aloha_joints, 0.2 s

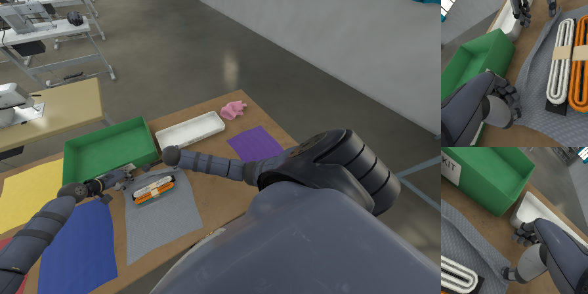R joints 20 13 -41 93 -6 -76 53, 535 -87 36, 0 0 -100, 99 -17 0, 56, tips 15 11 124, 21 82 126, 4 83 125, -12 83 122, -28 85 109. L joints 49 34 -74 69 84 -37 -36, 578 139 13, 1 -2 -100, -53 85 -2, 11, tips 17 -39 121, 21 -64 124, 4 -66 124, -12 -65 122, -28 -67 109. Torso joints 801. Base. Head -40 56. Camera 104 -46 700, 43 -36 -83, -64 -77 0
[0.851, 0.592, -1.291, 1.211, 1.459, -0.646, -0.636, 0.11, 0.017, -0.039, 0.121, 0.021, -0.064, 0.124, 0.004, -0.066, 0.124, -0.012, -0.065, 0.122, -0.028, -0.067, 0.109, 0.342, 0.220, -0.722, 1.618, -0.113, -1.320, 0.922, 0.59, 0.015, 0.011, 0.124, 0.021, 0.082, 0.126, 0.004, 0.083, 0.125, -0.012, 0.083, 0.122, -0.028, 0.085, 0.109, 0.801, 0.000, 0.000, 0.000, -0.695, 0.976]

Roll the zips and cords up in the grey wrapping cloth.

[0.851, 0.591, -1.291, 1.211, 1.459, -0.647, -0.636, 0.24, 0.016, -0.030, 0.124, 0.021, -0.068, 0.125, 0.004, -0.068, 0.125, -0.012, -0.063, 0.122, -0.028, -0.065, 0.109, 0.343, 0.220, -0.722, 1.616, -0.113, -1.320, 0.921, 0.59, 0.015, 0.011, 0.124, 0.021, 0.082, 0.126, 0.004, 0.082, 0.125, -0.013, 0.083, 0.122, -0.027, 0.085, 0.109, 0.801, 0.000, 0.000, 0.000, -0.695, 0.976]
